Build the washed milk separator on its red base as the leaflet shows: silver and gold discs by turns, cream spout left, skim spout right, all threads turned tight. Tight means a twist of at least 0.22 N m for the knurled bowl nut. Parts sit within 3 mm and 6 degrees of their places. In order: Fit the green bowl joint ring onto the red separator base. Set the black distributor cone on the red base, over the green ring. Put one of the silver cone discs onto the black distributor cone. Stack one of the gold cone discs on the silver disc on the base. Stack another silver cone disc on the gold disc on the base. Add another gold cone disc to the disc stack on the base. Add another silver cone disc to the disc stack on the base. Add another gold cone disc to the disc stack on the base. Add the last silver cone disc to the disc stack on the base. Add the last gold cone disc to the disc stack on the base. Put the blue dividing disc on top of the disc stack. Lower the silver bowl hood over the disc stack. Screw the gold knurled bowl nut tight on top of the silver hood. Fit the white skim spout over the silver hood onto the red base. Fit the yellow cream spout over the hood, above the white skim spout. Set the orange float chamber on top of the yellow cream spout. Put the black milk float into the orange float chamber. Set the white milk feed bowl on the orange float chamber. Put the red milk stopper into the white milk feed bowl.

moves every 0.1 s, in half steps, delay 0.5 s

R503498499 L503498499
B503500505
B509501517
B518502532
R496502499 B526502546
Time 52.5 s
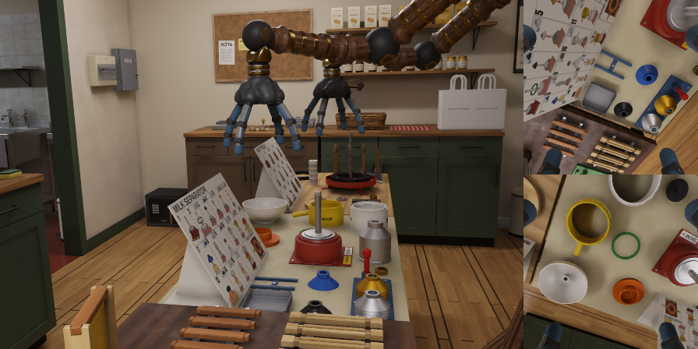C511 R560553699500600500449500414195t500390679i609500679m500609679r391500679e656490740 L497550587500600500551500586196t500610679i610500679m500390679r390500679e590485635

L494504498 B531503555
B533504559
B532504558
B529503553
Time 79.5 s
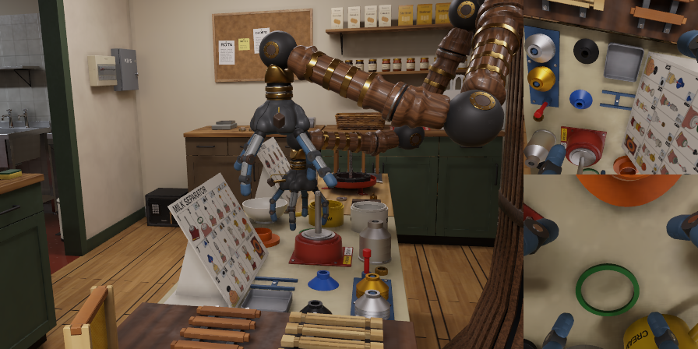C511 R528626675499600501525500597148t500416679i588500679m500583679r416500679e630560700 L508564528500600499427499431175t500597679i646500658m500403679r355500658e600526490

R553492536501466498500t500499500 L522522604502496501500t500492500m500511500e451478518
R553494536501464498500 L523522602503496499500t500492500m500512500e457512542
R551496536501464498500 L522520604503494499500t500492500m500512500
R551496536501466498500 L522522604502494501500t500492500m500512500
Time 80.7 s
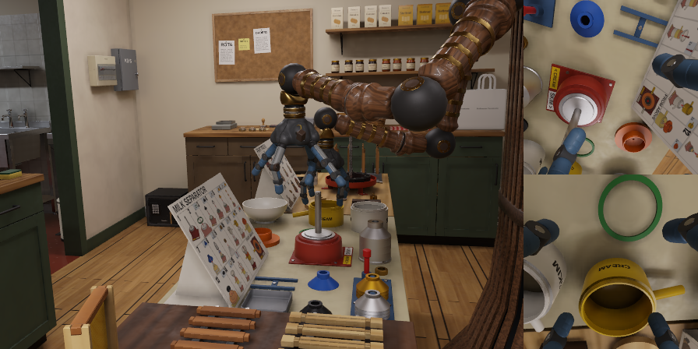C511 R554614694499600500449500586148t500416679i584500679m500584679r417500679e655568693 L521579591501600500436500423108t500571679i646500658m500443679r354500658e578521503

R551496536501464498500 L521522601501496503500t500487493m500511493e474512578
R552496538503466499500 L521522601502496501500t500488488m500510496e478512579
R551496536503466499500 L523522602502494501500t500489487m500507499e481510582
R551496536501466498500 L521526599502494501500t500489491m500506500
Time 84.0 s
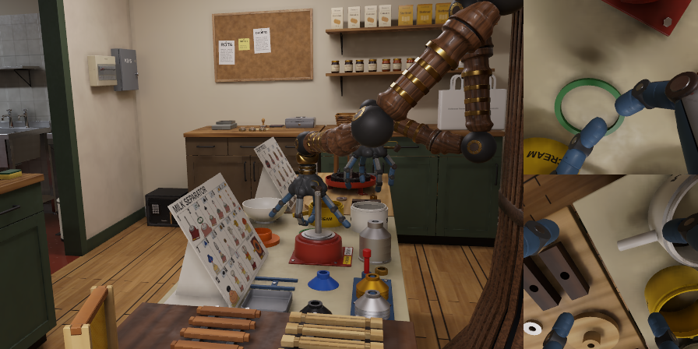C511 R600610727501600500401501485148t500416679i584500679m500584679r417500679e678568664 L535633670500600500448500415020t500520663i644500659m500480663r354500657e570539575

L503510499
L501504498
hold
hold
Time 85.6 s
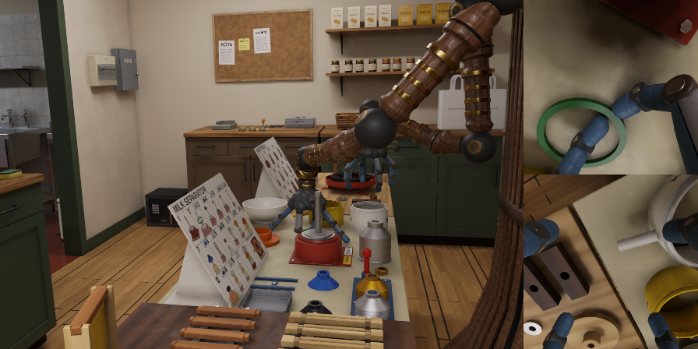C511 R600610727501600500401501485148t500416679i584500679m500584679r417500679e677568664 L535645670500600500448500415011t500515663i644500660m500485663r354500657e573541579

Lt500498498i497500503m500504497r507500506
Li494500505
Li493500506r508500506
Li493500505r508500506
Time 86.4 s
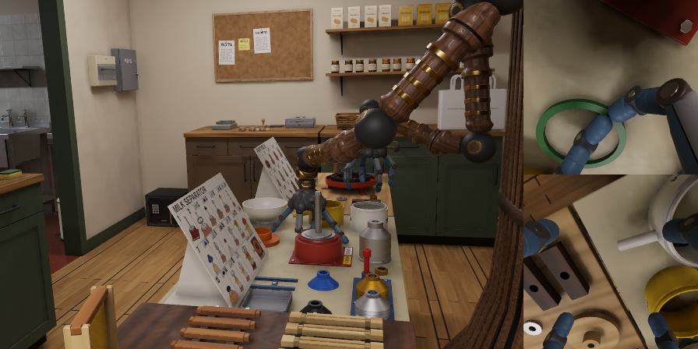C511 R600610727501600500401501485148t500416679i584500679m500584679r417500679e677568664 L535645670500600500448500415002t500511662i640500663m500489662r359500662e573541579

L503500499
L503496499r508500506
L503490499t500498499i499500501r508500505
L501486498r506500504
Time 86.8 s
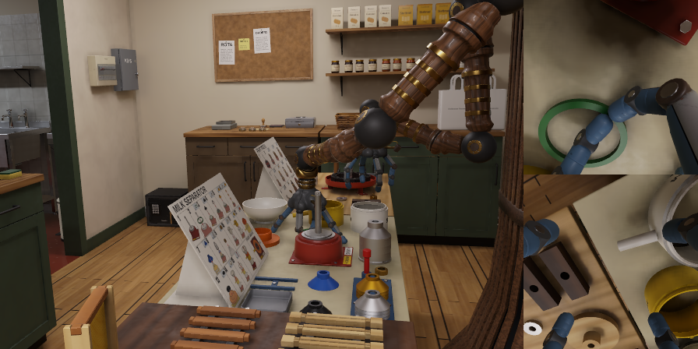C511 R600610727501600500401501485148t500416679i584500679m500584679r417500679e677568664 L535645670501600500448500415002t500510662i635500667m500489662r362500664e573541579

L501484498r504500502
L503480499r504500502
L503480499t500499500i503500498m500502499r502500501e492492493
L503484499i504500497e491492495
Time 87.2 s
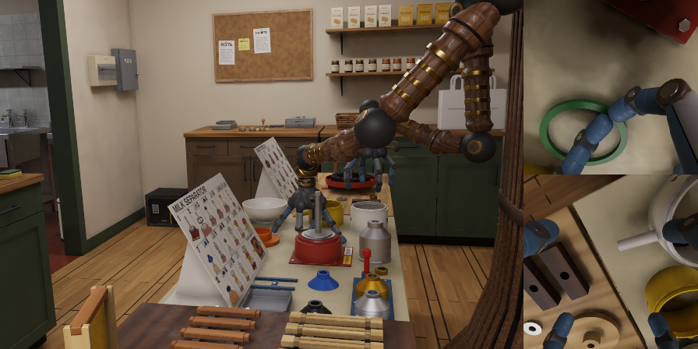C511 R600610727501600500401501485148t500416679i584500679m500584679r417500679e677568664 L535643670501600500448500415002t500510662i630500671m500489662r368500669e573541578

Li504500497r497500498
L501498496500500500500t500499499i504500497r497500498
L501498498m501503498r497500498
Lr498500498
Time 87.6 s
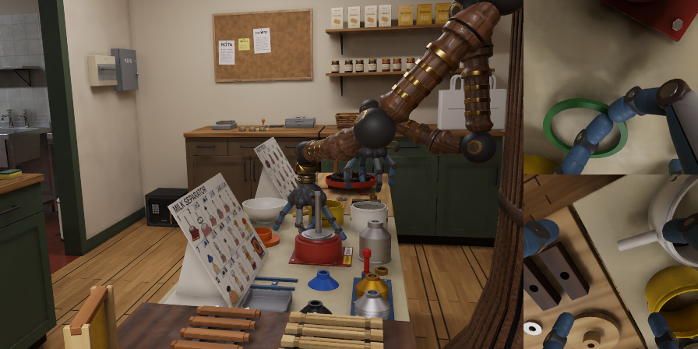C511 R600610727501600500401501485148t500416679i584500679m500584679r417500679e677568664 L535640670500600500448500415001t500510662i632500669m500489662r373500672e572540577

Lr498500499
Li501500499
L499500496
hold
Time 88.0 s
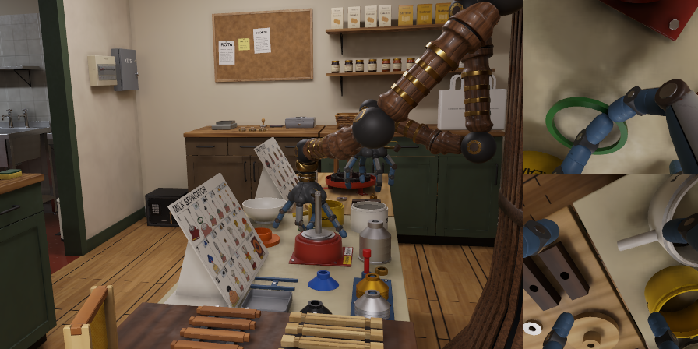C511 R600610727501600500401501485148t500416679i584500679m500584679r417500679e677568664 L535639670500600500448500415001t500510662i636500666m500489662r371500670e571540576

hold
hold
L489494502497500503500
L475490506494500506500
L468488507492500505500
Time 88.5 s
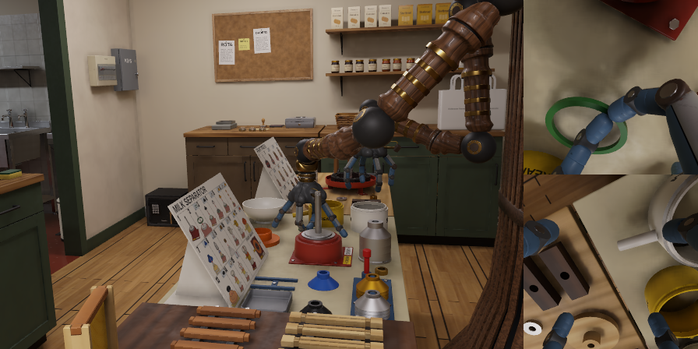C511 R600610727501600500401501485148t500416679i584500679m500584679r417500679e677568664 L534639670500600500448500415001t500510662i635500667m500489662r368500669e571540576

L468488507492500505500
L467488509491500507500
L468488507491500507500
L468488507489500507500
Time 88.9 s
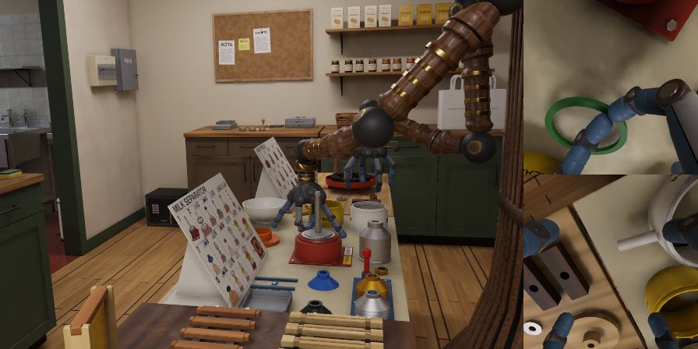C511 R600610727501600500401501485148t500416679i584500679m500584679r417500679e678568664 L532638670499600498448498415001t500510662i634500667m500489662r369500669e570538579

L466488507491500507500
L468488507491500507500
L466488505491500507500
L467490503491500507500
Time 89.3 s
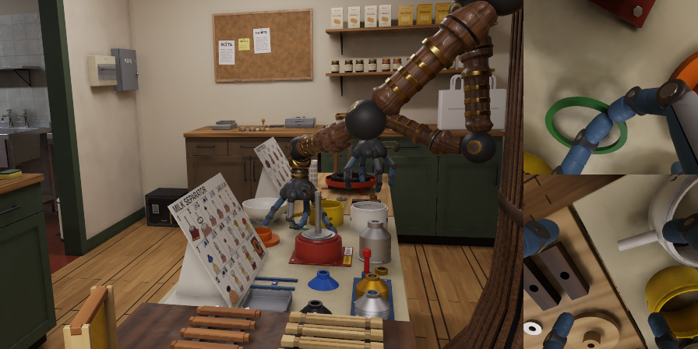C511 R600610727501600500401501485148t500416679i584500679m500584679r417500679e677568664 L525636672495599491448490415001t500510662i634500667m500489662r369500669e567534587

L466492500492502505500
L469492497494506504500
L474492495497508503500
L477494492499512502500
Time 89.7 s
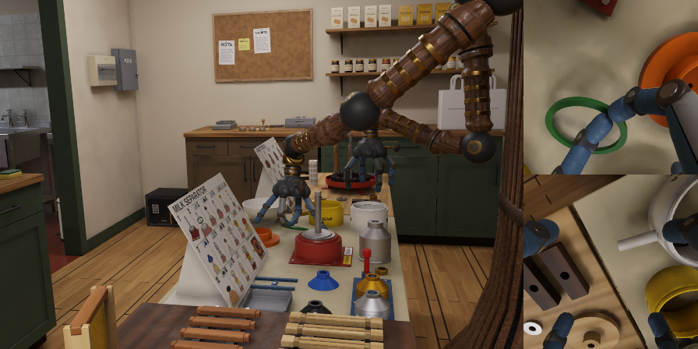C511 R600610727501600500401501485148t500416679i584500679m500584679r417500679e678568664 L517634673490598484449481416001t500510662i634500667m500489662r369500669e565528597

L478496490501514503500
L479498488501512503500
L479498488500512500500
L479498488500514500500r501500500
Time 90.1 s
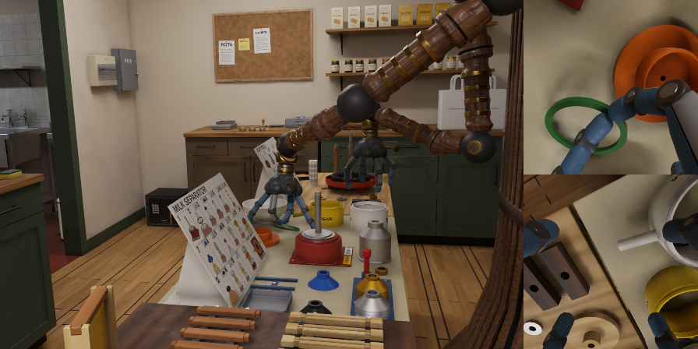C511 R600610727501600500401501485148t500416679i584500679m500584679r417500679e678568663 L509633673487597479447475419001t500510662i634500667m500489662r369500669e565524603

L479498488502514501500m500503498
L479498486501512503500
L481496487499512502500t500498499i502500498m500504497r501500501e492490499
L491496490i501500499r503500502
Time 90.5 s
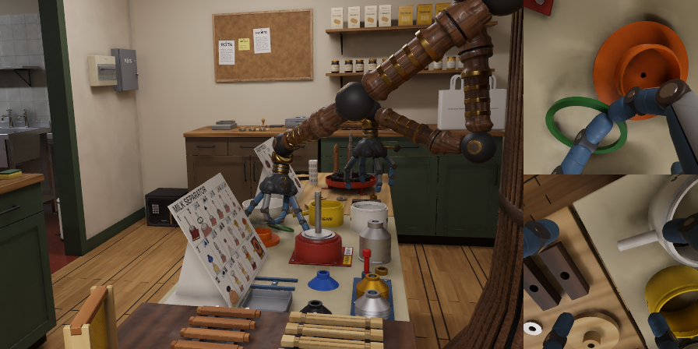C511 R600610727501600500401501485148t500416679i584500679m500584679r417500679e678568663 L504633671484597480440474424001t500510662i634500667m500489662r369500669e564524602

Lt500499500m500503498r502500502
Li504500497r501500500
Li505500496r498500499
L503498499i506500496
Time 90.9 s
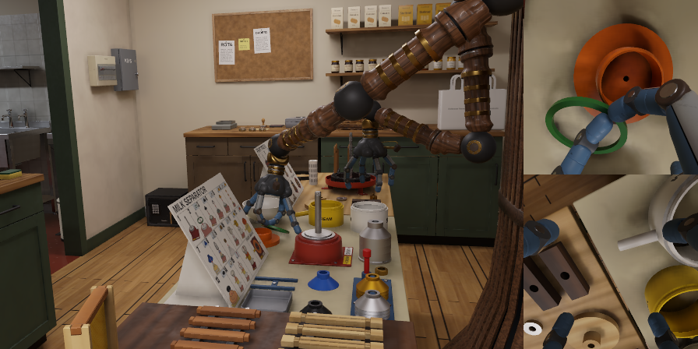C511 R600610727501600500401501485148t500416679i584500679m500584679r417500679e678568663 L499633669481597482433474431001t500510662i634500667m500489662r370500669e562523600

hold
L503500499
L503502499
L503502497
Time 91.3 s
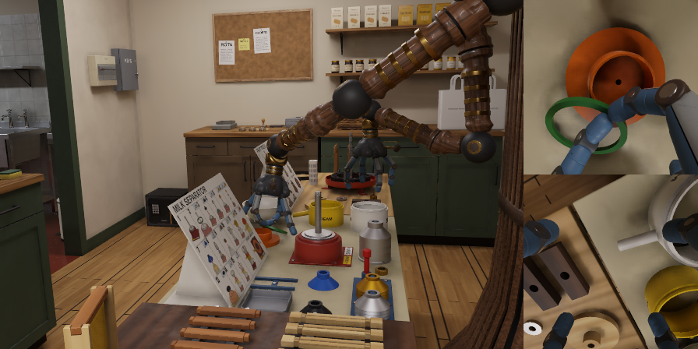C511 R600610727501600500401501485148t500416679i584500679m500584679r417500679e678568663 L498633668481596482431474432001t500510663i632500669m500489662r372500671e562523600

L501502496t500498499i503500498r499500499
hold
hold
L503498499
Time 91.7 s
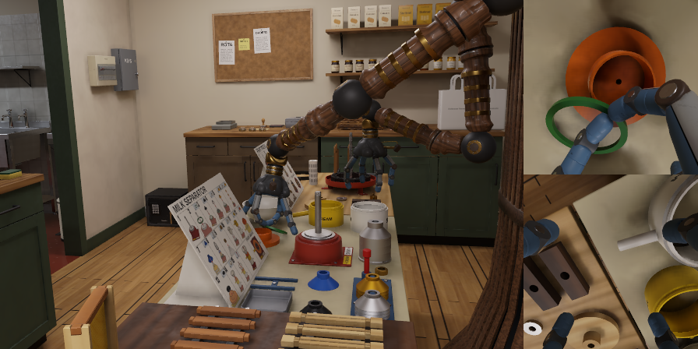C511 R600610727501600500401501485148t500416679i584500679m500584679r417500679e678568663 L498633669481596482431474432001t500510663i635500667m500490662r369500669e562523600

hold
hold
Lt500499499m500501499
Lt500501500m500501500
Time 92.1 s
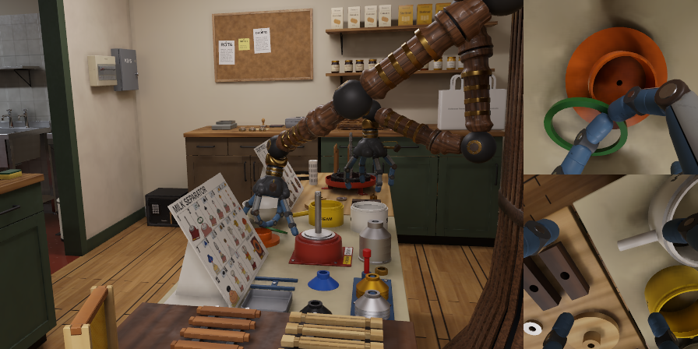C511 R600610727501600500401501485148t500416679i584500679m500584679r417500679e678568663 L498634669481596482431474432001t500510663i637500665m500489662r369500669e562523601

Lm500499500
Lt500502500m500498500
Lt500504500i501500499m500496500r497500498
Lt500509500i505500496m500490500r492500494
Lt500508500i506500495r489500492
Li506500495r490500493
Lt500502500m500498501r493500495
Li502500498
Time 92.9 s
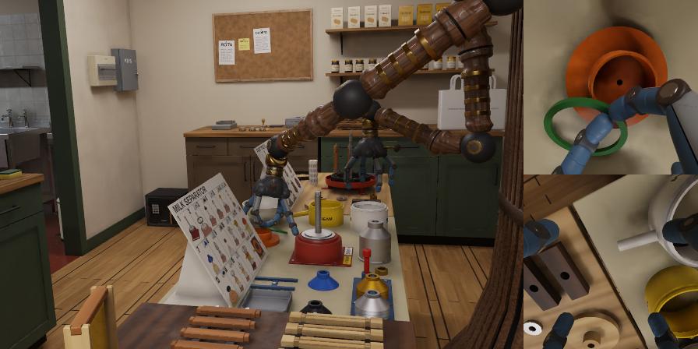C511 R600610727501600500401501485148t500416679i584500679m500584679r417500679e678568663 L498634669481596482431474432003t500511663i638500665m500489662r369500669e562523601

Li502500498
Lr499500499
L503488499i503500497r499500499
L506474502
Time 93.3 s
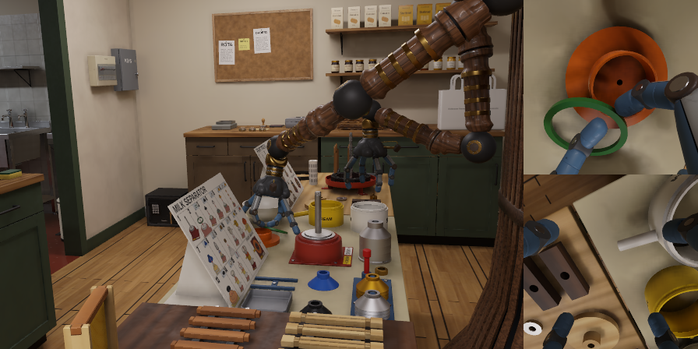C511 R600610727501600500401501485148t500416679i584500679m500584679r417500679e678568663 L498634669481596482431474432021t500520663i643500660m500480662r357500661e562523601

L508468503498506499500
L508472503494514498500
L506478502489520496500
L506482502484528496500i504500496
L504484501484532498500
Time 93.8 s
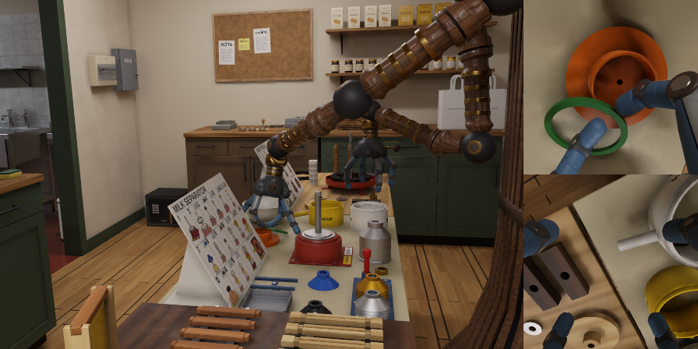C511 R600610727501600500401501485148t500416679i584500679m500584679r417500679e678568663 L498632669481596482431474432022t500521663i644500660m500479663r355500658e561522599

L504484501484532498500
L504484501484532496500
L504484499484534496500
L504484501484534498500
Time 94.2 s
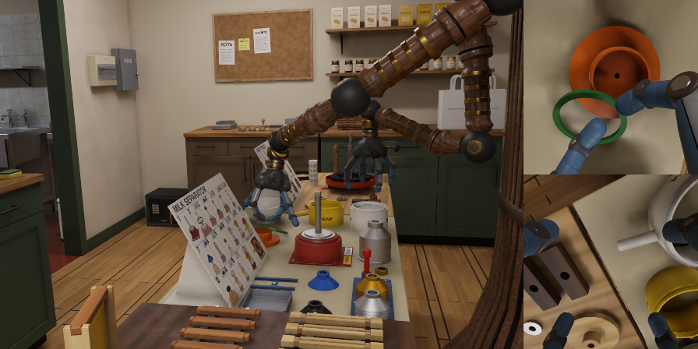C511 R600610727501600500401501485148t500416679i584500679m500584679r417500679e678568663 L499627670480596479423471443022t500521663i643500660m500479663r354500658e560520601

L506484502484532498500
L506484502482530498500e502482524
L504486499484530498500
L502488501488524498500
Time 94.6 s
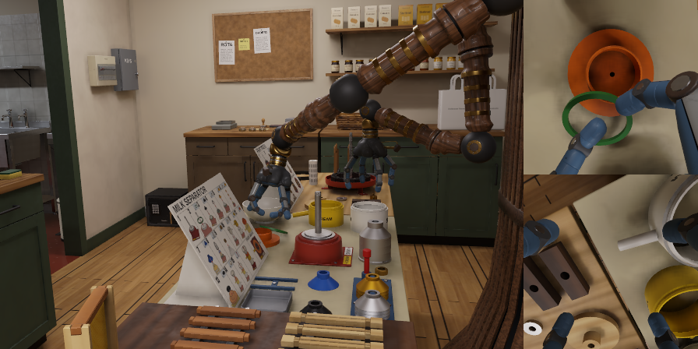C511 R600610727501600500401501485148t500416679i584500679m500584679r417500679e678568663 L499624670476593472411468468022t500521663i643500660m500479663r354500658e560518603

L503494499
hold
hold
hold
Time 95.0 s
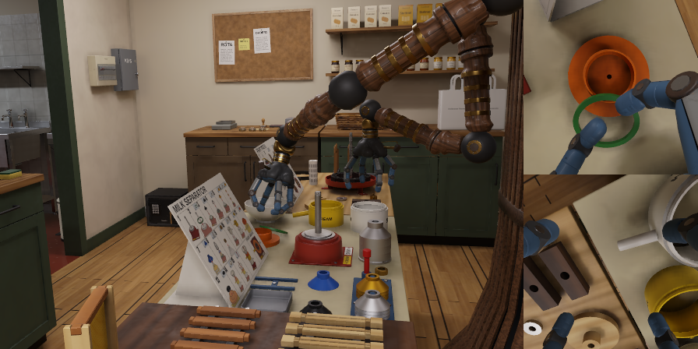C511 R600610727501600500401501485148t500416679i584500679m500584679r417500679e678568663 L500621671470590467406467495022t500521663i643500660m500479663r354500658e559515606

Lt500501500m500499500
Lt500511508i499500501m500489508r505500504
Lt500534517i487500509m500465517r516500511
Lt500564518i476500515m500432518r527500517
Lt500566509i471500516m500428508r529500516
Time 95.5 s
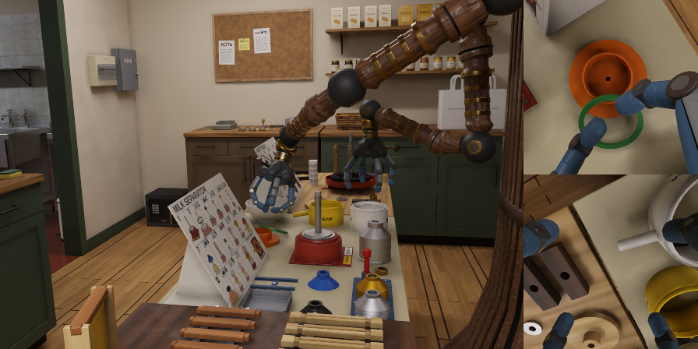C511 R600610727501600500401501485148t500416679i584500679m500584679r417500679e678568663 L500620671469589466405468504022t500521663i643500660m500479663r354500658e559514607

Lt500548499i479500510r521500510
Lt500527495m500473495
hold
hold
Lt500494500i497500500m500501499r504500501
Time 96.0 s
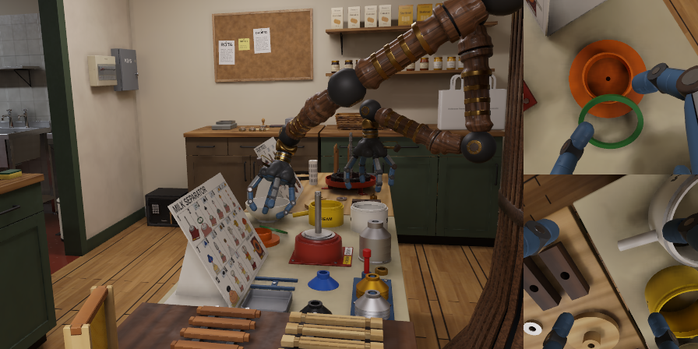C511 R600610727501600500401501485148t500416679i584500679m500584679r417500679e678568663 L500620671469589466405468503122t500571683i626500672m500430684r375500672e559515607

Lt500486500i491500500m500508499r509500500
Li489500500m500511500r512500500
Lt500492500i489500500m500511500r511500500
Lt500496500i496500500m500504500r505500500
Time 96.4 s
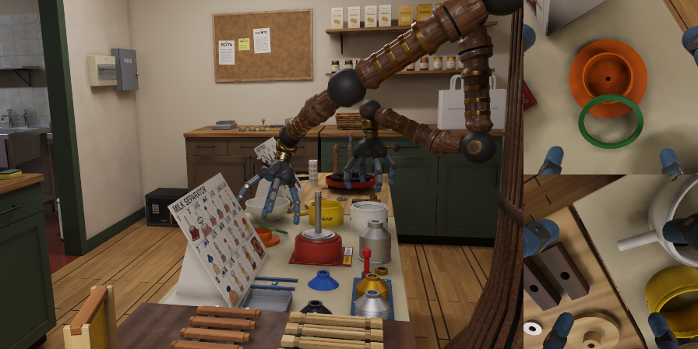C511 R600610727501600500401501485148t500416679i584500679m500584679r417500679e678568663 L500620671469589466405468503196t500609679i610500679m500391680r390500678e559515607

Li496500500m500504500r504500500
Lt500503500i496500500m500503500r503500500
Lt500501500m500503500
Lt500501500i499500500r503500500
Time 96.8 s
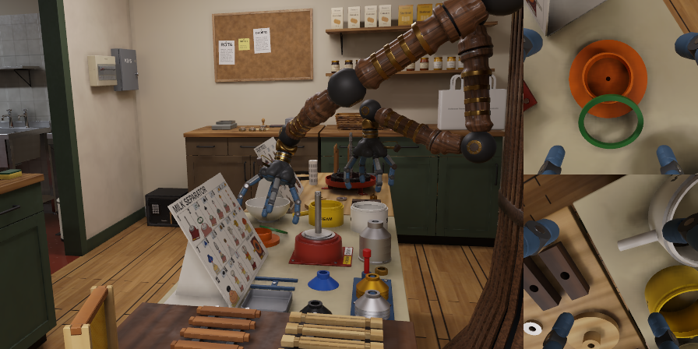C511 R600610727501600500401501485148t500416679i584500679m500584679r417500679e678568663 L500620671469589466405468503176t500596679i599500679m500401679r401500679e559515607

Lt500494500i491500501m500510501r511500501
L501500496t500499500i499500500m500501500r502500500
L497512490503498499500t500494501i491500501m500509501r507500501
L494524483505494498500t500501499i504500499m500496499r494500499
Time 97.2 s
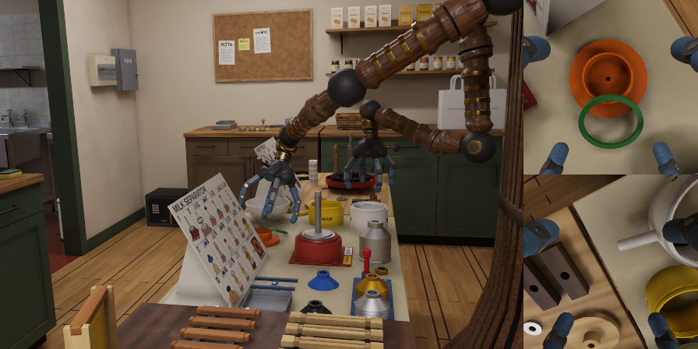C511 R600610727501600500401501485148t500416679i584500679m500584679r417500679e678568663 L500620671469589466405468503169t500595679i593500679m500406679r407500679e559515607

L489534479508492496500t500501499
L489536479508492496500
L492530482
L496522488r499500500
L498510493
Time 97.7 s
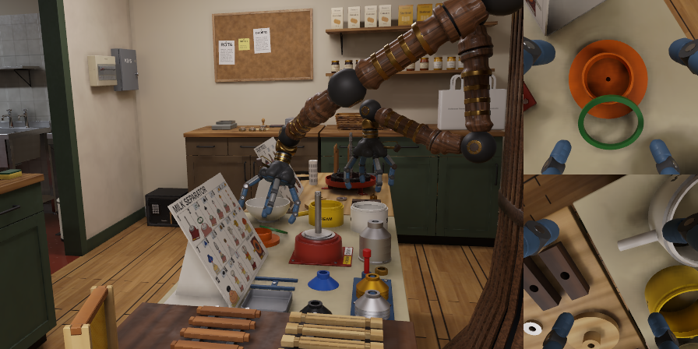C511 R600610727501600500401501485148t500416679i584500679m500584679r417500679e678568663 L499622670470589467405468502158t500590680i587500680m500413680r413500680e560516607

hold
hold
hold
hold
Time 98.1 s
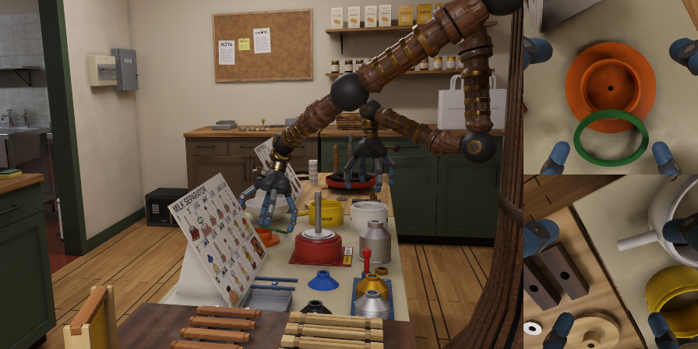C511 R600610727501600500401501485148t500416679i584500679m500584679r417500679e678568663 L497630667473591468404471497165t500592679i592500679m500408679r408500679e562518608

hold
hold
hold
Lm500509501r509500501
hold
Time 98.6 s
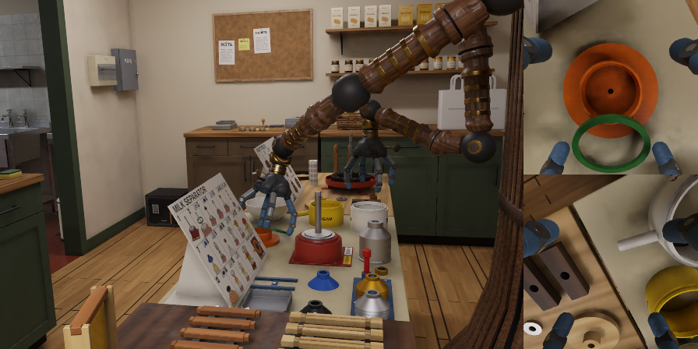C511 R600610727501600500401501485148t500416679i584500679m500584679r417500679e678568663 L497630666473591469405470497165t500592679i592500679m500408679r407500679e562518607

Lm500509501r509500501
Lm500506500r507500500
Lm500506500r507499500
Lm499508500r509498500
Lm498509500r509497500
Lm496509500r509495500
Lm494509500r509494500
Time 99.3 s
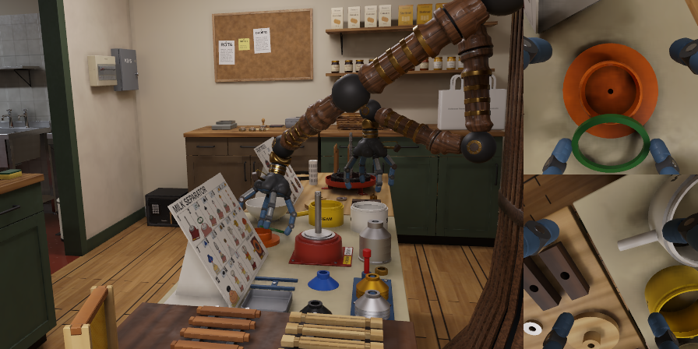C511 R600610727501600500401501485148t500416679i584500679m500584679r417500679e678568663 L497630666473591469405470497157t500592679i592500679m500416680r415501680e562518607

Lm494509500
hold
hold
L501476496
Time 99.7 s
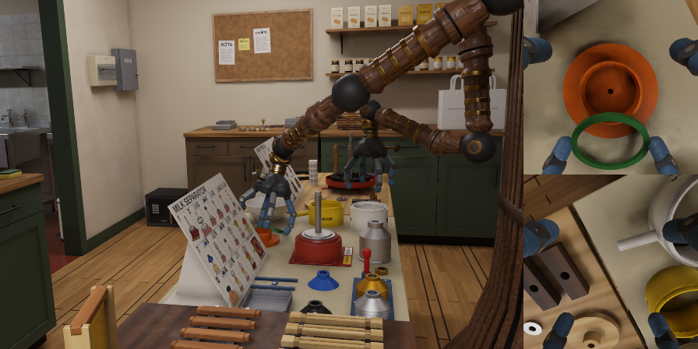C511 R600610727501600500401501485148t500416679i584500679m500584679r417500679e678568663 L497630666473591469405470497154t500592679i592500679m503419679r419502679e562518607

L501456496
L501450496
L503458497
L503474497
L503490499
hold
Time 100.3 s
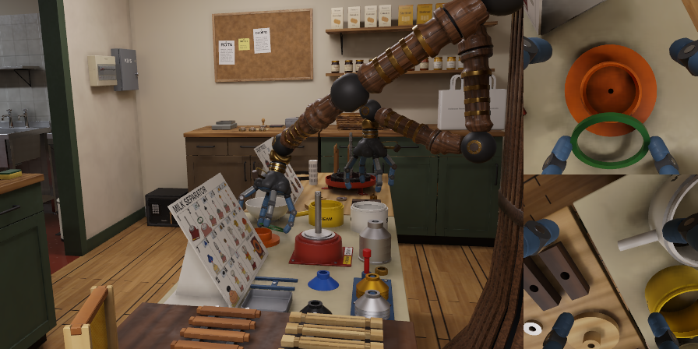C511 R600610727501600500401501485148t500416679i584500679m500584679r417500679e678568663 L496626666473591469405470497154t500592679i592500679m502419679r419502679e560517604

hold
L503476497e489486496
L505454491501498498500
L513436475505494498500
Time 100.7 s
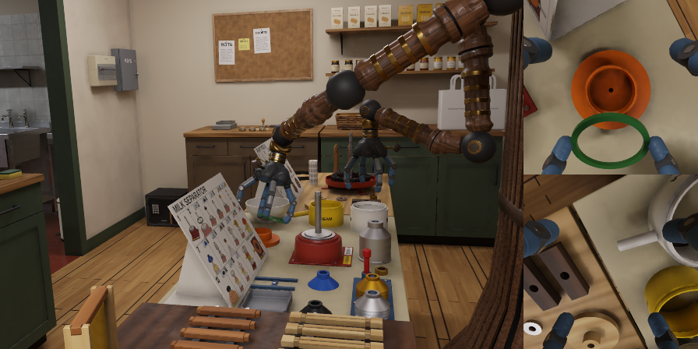C511 R600610727501600500401501485148t500416679i584500679m500584679r417500679e678568663 L497620666473591469405470497154t500592679i592500679m502419679r419502679e557516600

L526428458510490495500
L537432439517484494500
L546446427520480492500
L550452420521478490500e502518371
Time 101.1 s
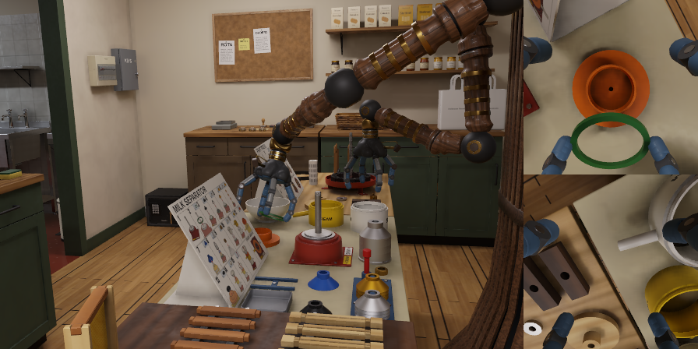C511 R600610728501600500401501485148t500416679i584500679m500584679r417500679e678568663 L497616666473591469405470496154t500592679i592500679m502419679r419502679e555513598

L553454419521478489500e514520373
L553454417522476487500e528526376
L553454419523476485500
L553454417521478484500
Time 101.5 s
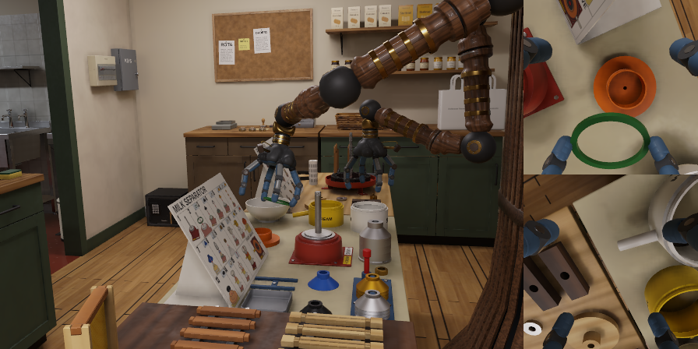C511 R600610727501600500401501485148t500416679i584500679m500584679r417500679e678568663 L505602655478595478405474483154t500592679i592500679m502419679r419502679e550515572

L555458418521478484500
L556470416521478482500
L556486416521480482500e562512393
L553516424516486485500e556500405
